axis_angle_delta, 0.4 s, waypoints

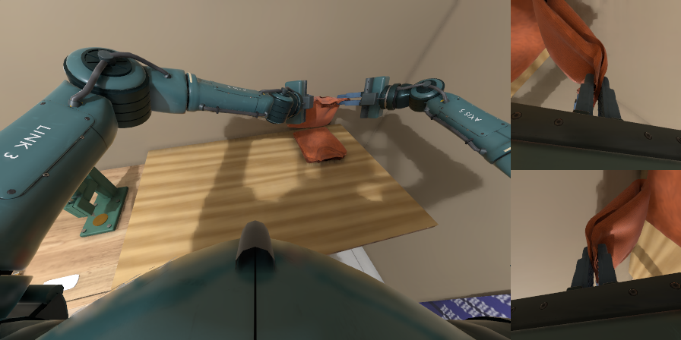R 669 -293 1001, 66 65 -37, -42 -9 -90, 8. L 645 -170 1010, 77 -57 -30, 41 8 91, 8. Base. Head 0 49. Camera 108 0 1278, 66 0 -75, 0 -100 0

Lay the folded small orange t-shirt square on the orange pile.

right position: 3.1 -2.8 -0.3; rotation: 0.03 -0.75 0.66 1.7; gripper: 0.7
left position: 2.7 -2.8 -0.3; rotation: 0.05 -0.59 0.81 2.4; gripper: 0.7
base: 0.0 0.0 0.0
